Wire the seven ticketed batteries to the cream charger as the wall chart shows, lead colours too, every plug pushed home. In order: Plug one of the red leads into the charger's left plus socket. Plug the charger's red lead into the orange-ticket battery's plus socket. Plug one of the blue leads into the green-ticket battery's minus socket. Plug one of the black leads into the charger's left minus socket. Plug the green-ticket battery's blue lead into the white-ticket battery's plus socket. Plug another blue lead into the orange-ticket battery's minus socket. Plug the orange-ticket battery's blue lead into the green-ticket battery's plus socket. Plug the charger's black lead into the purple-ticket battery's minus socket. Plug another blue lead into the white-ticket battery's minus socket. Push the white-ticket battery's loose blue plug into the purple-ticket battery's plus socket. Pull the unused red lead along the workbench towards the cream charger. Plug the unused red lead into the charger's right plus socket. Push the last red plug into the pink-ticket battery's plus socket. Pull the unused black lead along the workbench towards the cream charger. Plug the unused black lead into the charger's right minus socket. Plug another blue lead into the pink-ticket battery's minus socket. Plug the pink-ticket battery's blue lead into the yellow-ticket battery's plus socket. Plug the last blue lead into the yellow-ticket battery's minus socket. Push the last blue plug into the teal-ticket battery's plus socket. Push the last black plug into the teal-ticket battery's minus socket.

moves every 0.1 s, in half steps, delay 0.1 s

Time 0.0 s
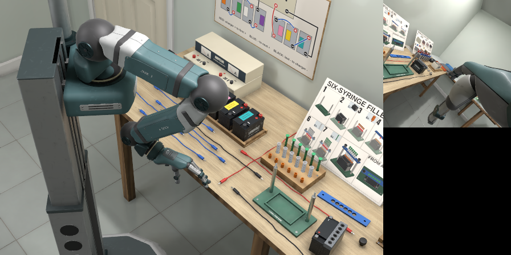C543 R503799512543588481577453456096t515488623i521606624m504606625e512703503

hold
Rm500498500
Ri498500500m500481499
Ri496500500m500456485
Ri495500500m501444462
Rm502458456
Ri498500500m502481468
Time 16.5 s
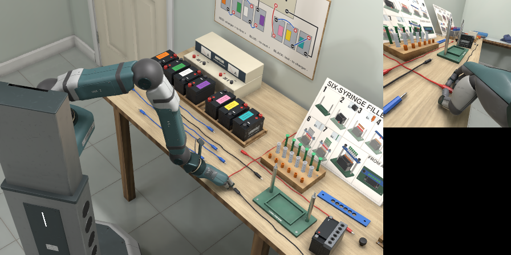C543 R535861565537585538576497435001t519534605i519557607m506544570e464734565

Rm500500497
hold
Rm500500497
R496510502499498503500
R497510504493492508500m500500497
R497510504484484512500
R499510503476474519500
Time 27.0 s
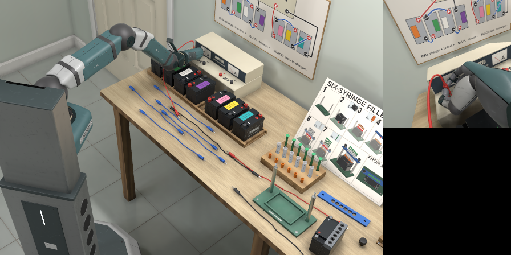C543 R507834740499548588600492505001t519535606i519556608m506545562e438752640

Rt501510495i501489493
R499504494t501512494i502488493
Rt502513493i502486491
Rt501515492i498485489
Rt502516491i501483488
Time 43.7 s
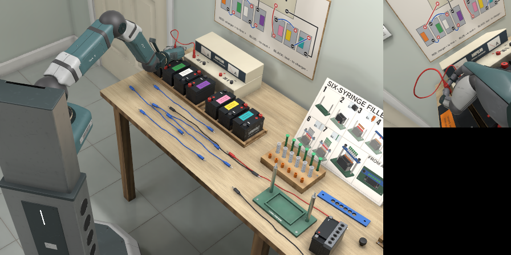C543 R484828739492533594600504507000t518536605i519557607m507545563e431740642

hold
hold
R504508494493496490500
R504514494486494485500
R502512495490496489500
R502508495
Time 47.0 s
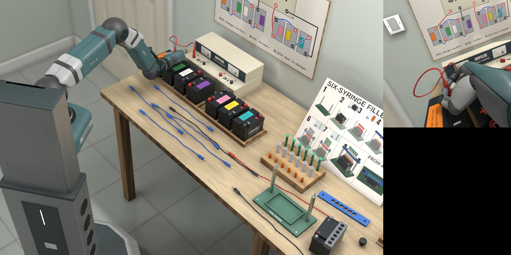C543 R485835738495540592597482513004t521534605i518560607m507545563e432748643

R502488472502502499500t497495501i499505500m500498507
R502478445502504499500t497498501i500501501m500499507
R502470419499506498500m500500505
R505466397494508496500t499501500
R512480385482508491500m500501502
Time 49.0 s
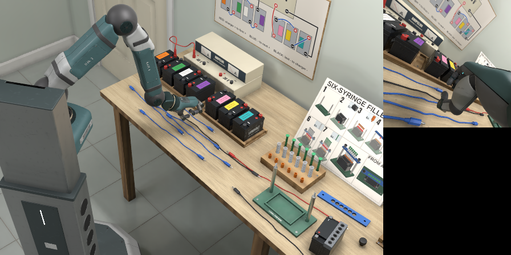C543 R506839629524597509589475537011t517528606i518566608m507544574e446711600

R530518371465496506500
R528518372466494508500
R524528381470494511500
R521538398475494508500
R510544435485496505500
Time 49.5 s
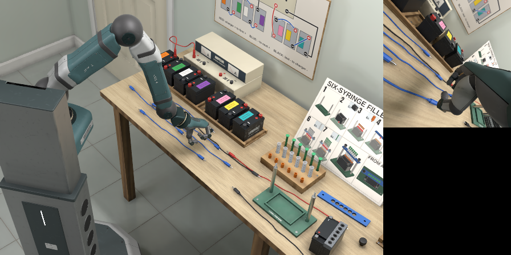C543 R514846598517596480588494547011t517528606i518566608m507544574e450711587

R500542473
R495526494
hold
hold
hold
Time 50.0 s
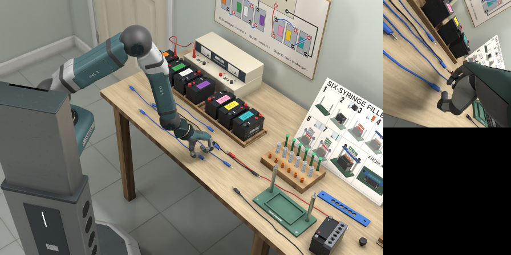C543 R515853592516596476588498548011t517528606i518566608m507544574e455717584

hold
hold
R497502504
R495502507
R492502511
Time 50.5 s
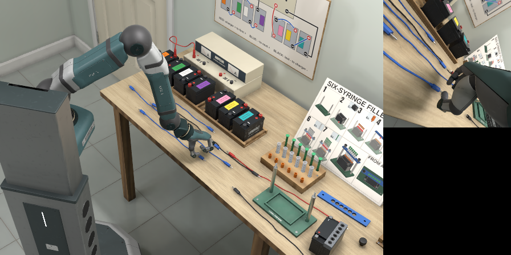C543 R515853592516596476588498548011t517528606i518566608m507544574e455717584

hold
hold
hold
R495520513497496499500t500501500i500499500
R493538517497494499500t500502499i500498499
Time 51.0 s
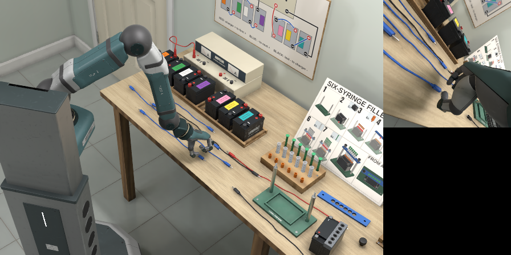C543 R514853592516596476587497549011t517528606i518566608m507544574e455717584

R495540516t499500500i500499500
R495532512499498498500t500502499i500498499m500500499
R495518507t500504500i500496500m500499500
R496508506i500495500
hold
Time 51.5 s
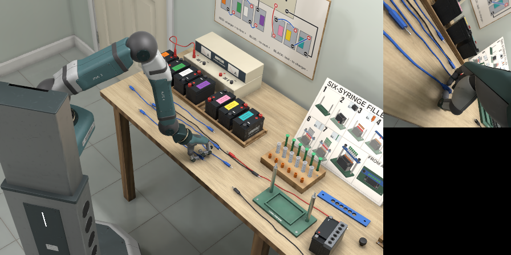C543 R514861594518595475586497551007t517531605i518562607m507543574e459724586

Rt500502501i500496501
Rt501502501i501496501
Rt501502501
Rt501498500i500500501
Rt501500499i500499499m500501499
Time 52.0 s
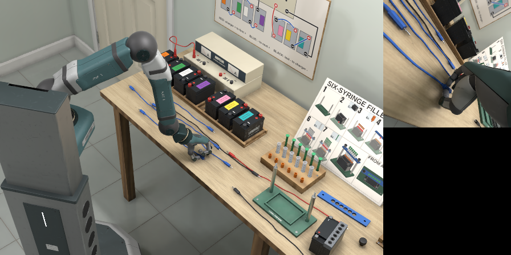C543 R514861594518595476586497551002t517534606i519558607m507543574e459724586

R494508505t501503498i500497498m500500497
Rt501504498i501496498
Rt501504499m500500497
Ri501496499m500500497
Rm500500497
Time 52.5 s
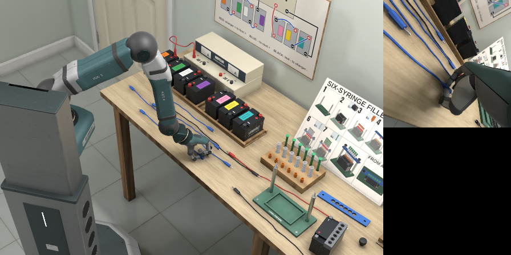C543 R514861594518595476586497551001t518535605i519558606m507543570e459724586

Ri500495499m500500497
Rt500504499m500500497
R496506504498498501500
R496506504491490495500m500500497
R494504505484480490500
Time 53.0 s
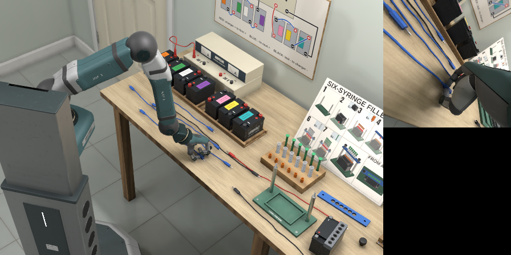C543 R514861594519595475585497553001t518535605i519557607m507543566e459724586

R494504505477472485500
R494504505471468478500i501495498m500501498
R494506505472470474500
R494506505473474473500
R494506505478480478500
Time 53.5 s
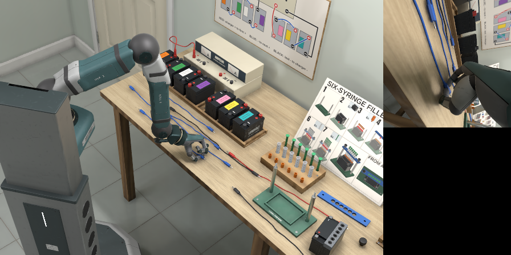C543 R515860594544582463568496573001t518535605i519558607m507544563e460727588

R496506504482486482500
R496506504490492489500
hold
hold
hold
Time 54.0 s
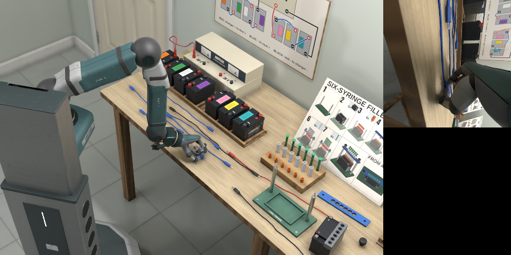C543 R515860594557572460560496580001t518535605i519558607m507544563e462731589

Rt500505499i501493497
R497502504t501511495i503488493m500500501
R497480504t501515492i503484490
R496450506501500497500
R493422526505500497500t501512495i503487493m500501499
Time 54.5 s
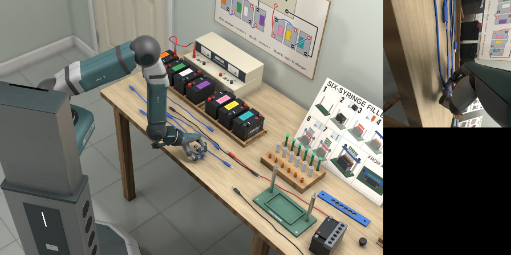C543 R515856594557572460560496580000t518535605i519557607m507544564e461729589

R488408548513500500500t501508497i501491495m500501498
R484406568518500500500t501507497i501492495
R483410580522500500500t501509496i502490494
R483414587524500504500t502511495i503488492
R482414589524500504500t502512494i503487491m500500501
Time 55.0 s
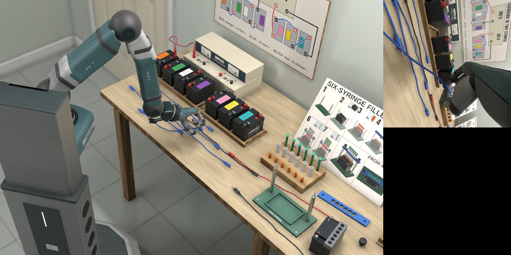C543 R512832609556578473560484578000t517536605i518557608m507545562e447709592

R482414589526500503500t502514493i503485490
R480414590527500505500t502516492i503484489
R480414590525500505500
R480416590525498505500t502513493i502486490
R481420592527500509500t503515493i503484489
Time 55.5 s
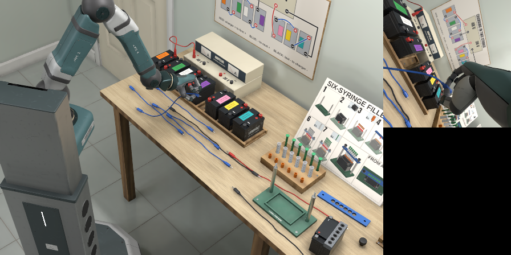C543 R508808632553585492561469573000t516536605i520556608m507545563e427694594

R482428594530502512500t503513494i502485490
R482448600538504513500t503515493i503484489
R484472604544506516500t503515492
R489502604548508521500
R489526599552508524500i504484488
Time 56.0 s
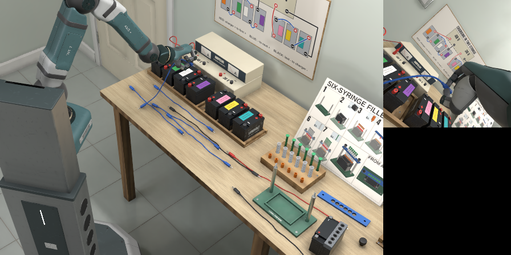C543 R502794661541589520568455558000t517536605i519557608m507545563e418690596

R485540601553510525500
R484544604552508528500
R484546604553508530500
R485548601551508531500
R487550600550506533500
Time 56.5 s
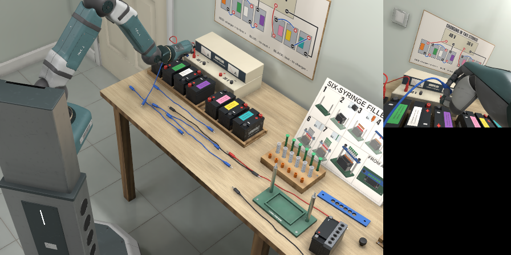C543 R498804692521578559585456528000t517536605i519556608m507545563e427702612

R489548599550506533500
R487550600551506535500
R487552600549504536500
R488556593544504534500
R490560579538502532500
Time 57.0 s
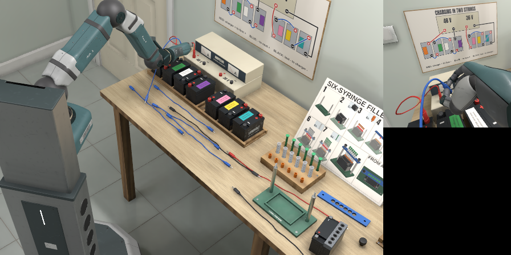C543 R493816722503549587598480508000t517536605i519556608m507545563e433723631

R495558545523502520500
R499550512510500506500
R502530495503500501500
Rt502511496i503487491
R502502495t502506498i502490493m500500499
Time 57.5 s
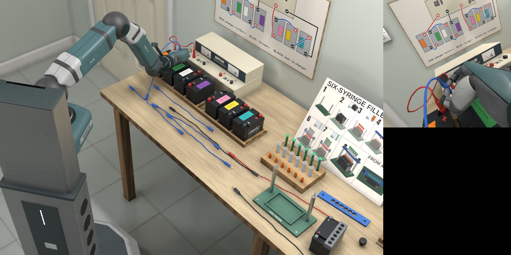C543 R491827732498536593600492505000t517536605i519557608m507545563e434740639

Rt502504499i502492494
Rt502505499
hold
hold
hold
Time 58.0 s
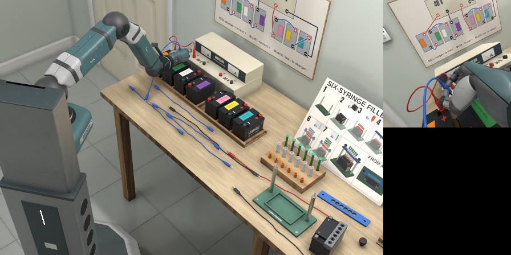C543 R491827732498536593599492505001t517534607i519556607m507545562e434740639

hold
R505504491504502509500
R505508487508506516500
R504510485510506520500
R504508485509506518500
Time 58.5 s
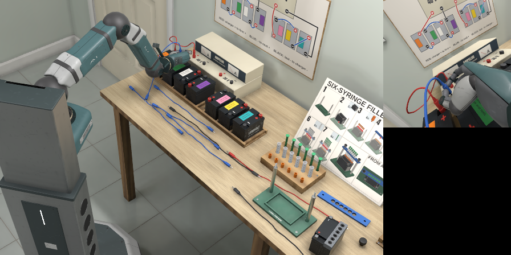C543 R491828731498532595600500503002t518534607i519556607m507545562e434740639

R504506489505504511500
R504506494
R502506495
R502506495
R502508495t501508497m500500501
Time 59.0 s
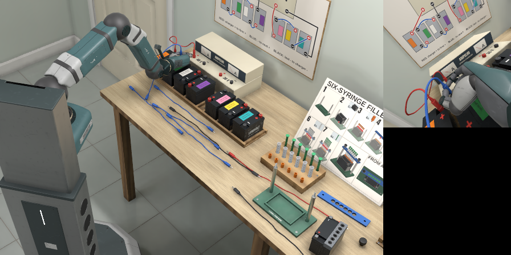C543 R492830729498529596600506500002t518534607i519556607m507545562e435741639

R502508495
Rt501509496i501492495
R500508496500500500500t501510495i502490494
Rt501512495i502489493
Rt501513494i502487492
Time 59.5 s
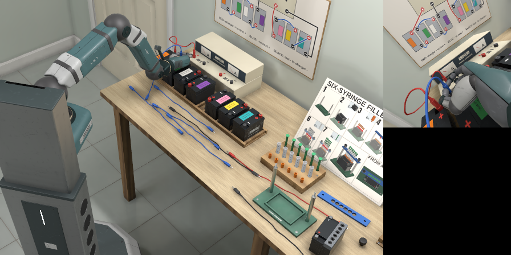C543 R492831729498529596600506500001t518535606i522556607m507545563e435742639

Rt501511495i499489493
Rt502513494i501487491
Rt503514493i504486490
Rt503516491i504484488
Rt503516492
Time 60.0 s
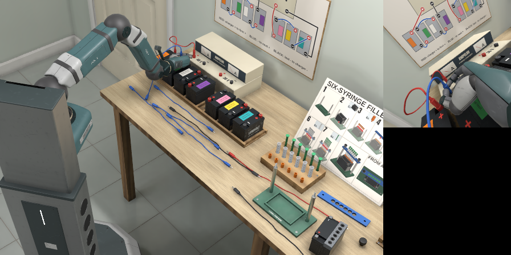C543 R492831730498529596600506500000t517535606i519556608m507545563e435742639

R499504494497498495500
R499508494492496484500
R499514494492494479500
R499518494496496482500
R499520494499496485500
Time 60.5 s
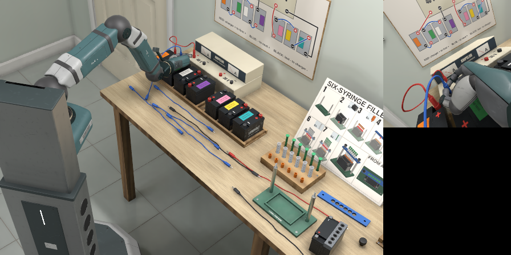C543 R492832730499532595600494503000t518536605i519556608m507545563e435743640

R498522492499498485500
R498526492498498487500
R498530492498498492500
R496530493t499515491i503484490
R496524493500500500500
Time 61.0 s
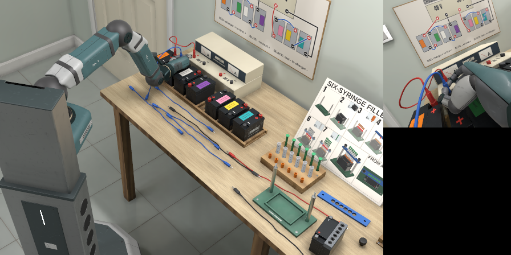C543 R492835730501532595598483505000t521537605i519557607m507545563e436749641

hold
R498520492
hold
hold
R499508494t498511494i501488493
R502500495500500500500t499503498i500496498
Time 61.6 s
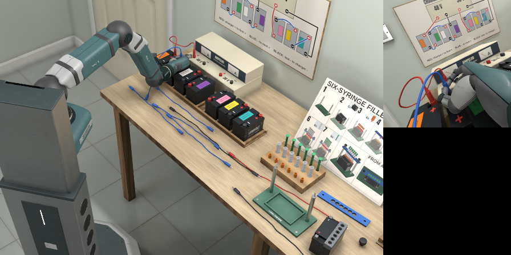C543 R492835730501532595598482505000t522537605i520557608m507545563e436749641

R502498495t500499500i499501500
Rt500497500i497503500
R501500497t500495500i499506499
R502496495t497493499i498508499m500499505
R500480478502502499500t496494501i498506500m500499506
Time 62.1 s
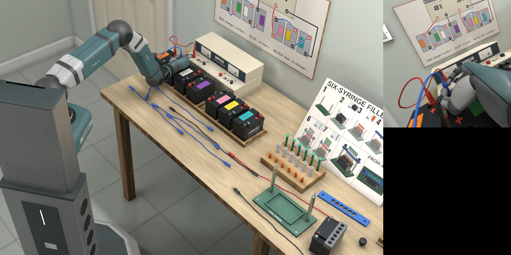C543 R492834729501532595598483505006t522532606i520562607m507545563e436749640

R496460460499502498500t497497501m500500506
R483446453485500492500i499500500m499500506
R469440455470494484500t499500500m499499505
R456454475455486476500m500499504
R449472496446478473500
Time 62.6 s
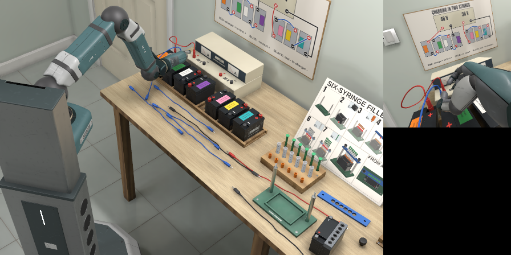C543 R488823719503546589596475510012t518528606i517566608m506544572e434732636

R447482506446474471500
R448484508447470470500m500500501
R448484508447468470500
R448484508450466471500
R448486508454464474500
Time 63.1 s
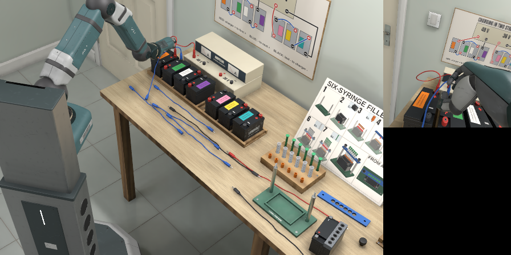C543 R474819720504583556579463550012t518528606i517566608m506543574e424715631

R453486505456464475500
R464490504468470480500
R474494502479480488500
R487498500488490495500
hold
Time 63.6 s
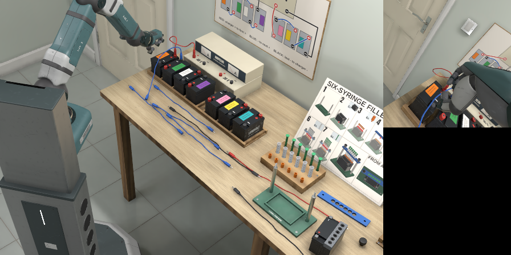C543 R464817721509595530555470578012t518528606i517566608m506543574e417708629

hold
R501500497
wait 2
R502500495
R503500492
R504500489
hold
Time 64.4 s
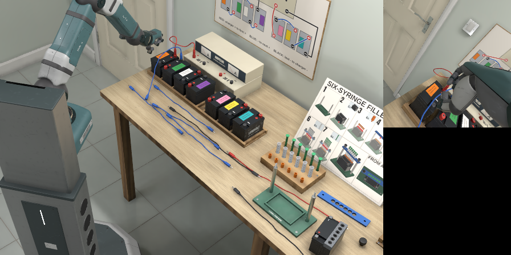C543 R464817721509595529555470578012t518528606i517566608m506543574e417708629

hold
hold
B497500497
B486500485
R502498495 B471501469
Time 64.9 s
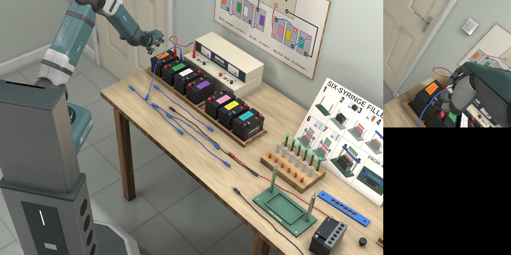C543 R465817719510595529556470578012t518528606i517566608m506543574e417708628

R504494489 B457502453
R504496489 B449502445
B446503442
B448503444
B456502454
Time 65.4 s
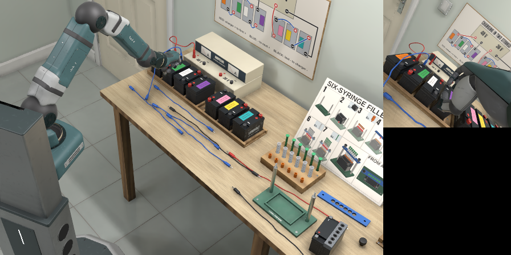C543 R486817675515595527570470565012t518528606i517566608m506543574e422708599

B468501468
B484500483
R503504501 B497500492
B505500487
B508500475
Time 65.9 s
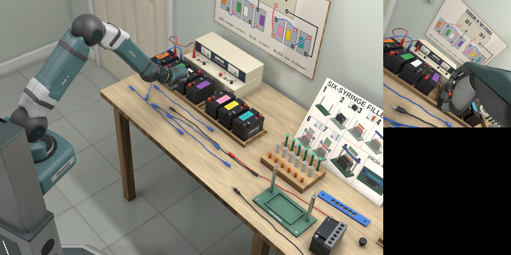C543 R493817655518595525575470559012t518528606i517566608m506543574e422708581

R503500492 B510500462
B512500451
R502502495 B514499441
B516499434
B518499430
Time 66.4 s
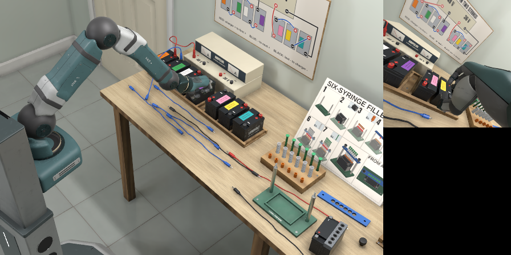C543 R518817636522595522584470545012t518528606i517566608m506543574e433708577

R502500495500500500500 B519499426
B519499424
B519499425
B518499428
B517499433
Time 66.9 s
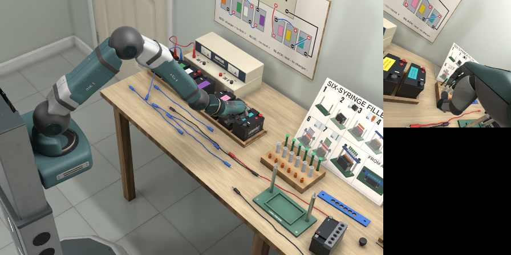C543 R550817598527595515594470519012t518528606i517566608m506543574e451708565

B515499440
B513499448
R497500495 B510499459
B507499471
R496500497 B504499483
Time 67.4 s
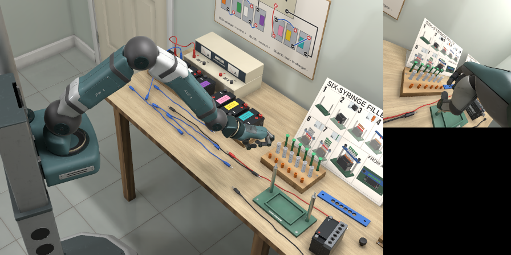C543 R565817566529595509596470500012t518528606i517566608m506543574e462708552

R496500497
hold
hold
hold
R499526503491490504500 B500500500
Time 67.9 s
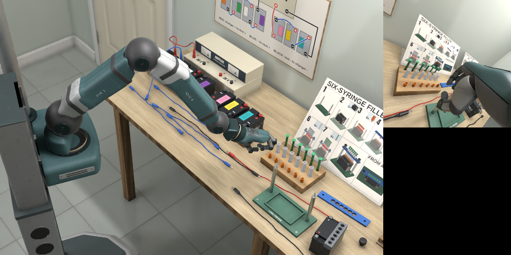C543 R566817563530595508595470498012t518528606i517566608m506543574e464708551

R498554514478480509500
R499582525469468513500
R500600531461460515500
R497608530461458515500
R497604526464460513500
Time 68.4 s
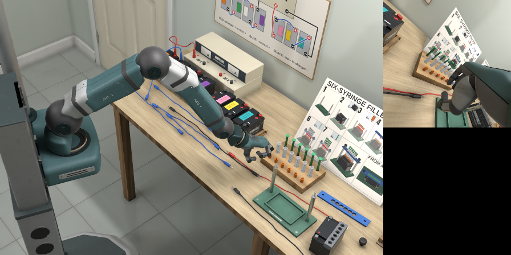C543 R565836569520597488594484530012t518528606i517566608m506543574e471718554

R496584515474470511500
R497558504485482505500
R497528499494492501500
R497508499
R497502499500500500500
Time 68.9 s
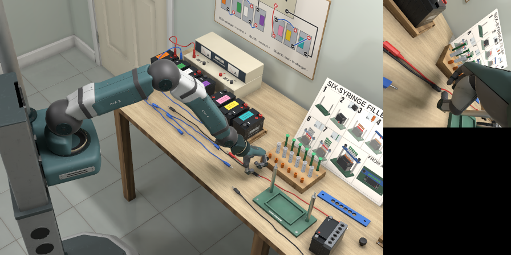C543 R565853571517595475587497550012t518528606i517566608m506543574e478731558

hold
R498500496t500502500
Ri500498499m500500499
Rt500503500i500497500m499500500
Rt500501500i500498500m500500499
Rt500503499i500497499m500500498
Rt500499500i500499500m500500501
